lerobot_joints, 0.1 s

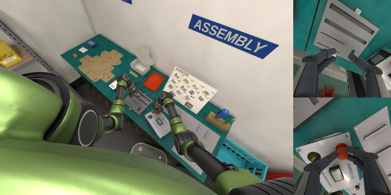R joints -30 20 59 33 -89 74, 474 62 99, 6 -9 -99, 69 -72 10, 16, tips 0 -18 144, 12 16 146, -12 16 146. L joints 20 12 78 39 -101 77, 517 307 149, 0 -1 -100, 5 -100 1, 30, tips 0 24 146, 12 -23 146, -12 -23 146. Torso joints 810. Base. Camera 96 26 1015, 45 17 -87, 36 -93 0
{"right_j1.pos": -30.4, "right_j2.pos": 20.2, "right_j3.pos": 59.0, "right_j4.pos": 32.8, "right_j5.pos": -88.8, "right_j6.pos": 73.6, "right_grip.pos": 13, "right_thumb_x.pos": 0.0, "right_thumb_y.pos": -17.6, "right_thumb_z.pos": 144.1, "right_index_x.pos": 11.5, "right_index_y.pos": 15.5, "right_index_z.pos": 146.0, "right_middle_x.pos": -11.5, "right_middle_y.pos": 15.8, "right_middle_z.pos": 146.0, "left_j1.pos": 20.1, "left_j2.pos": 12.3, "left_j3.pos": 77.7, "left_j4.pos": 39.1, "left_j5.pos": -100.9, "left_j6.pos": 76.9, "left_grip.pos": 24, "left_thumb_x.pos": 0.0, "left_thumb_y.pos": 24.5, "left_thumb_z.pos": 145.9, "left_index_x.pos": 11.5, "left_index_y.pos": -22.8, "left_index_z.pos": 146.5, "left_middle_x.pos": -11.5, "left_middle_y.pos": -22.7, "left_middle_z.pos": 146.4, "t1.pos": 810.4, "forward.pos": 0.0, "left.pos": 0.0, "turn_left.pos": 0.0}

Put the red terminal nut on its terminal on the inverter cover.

{"right_j1.pos": -30.3, "right_j2.pos": 21.1, "right_j3.pos": 56.3, "right_j4.pos": 32.8, "right_j5.pos": -87.7, "right_j6.pos": 72.8, "right_grip.pos": 1, "right_thumb_x.pos": 0.0, "right_thumb_y.pos": 2.5, "right_thumb_z.pos": 135.1, "right_index_x.pos": 11.5, "right_index_y.pos": -1.1, "right_index_z.pos": 139.0, "right_middle_x.pos": -11.5, "right_middle_y.pos": -1.9, "right_middle_z.pos": 138.2, "left_j1.pos": 20.1, "left_j2.pos": 12.2, "left_j3.pos": 77.7, "left_j4.pos": 39.1, "left_j5.pos": -100.9, "left_j6.pos": 76.9, "left_grip.pos": 24, "left_thumb_x.pos": 0.0, "left_thumb_y.pos": 24.8, "left_thumb_z.pos": 145.4, "left_index_x.pos": 11.5, "left_index_y.pos": -23.2, "left_index_z.pos": 146.6, "left_middle_x.pos": -11.5, "left_middle_y.pos": -23.1, "left_middle_z.pos": 146.5, "t1.pos": 810.4, "forward.pos": 0.0, "left.pos": 0.0, "turn_left.pos": 0.0}
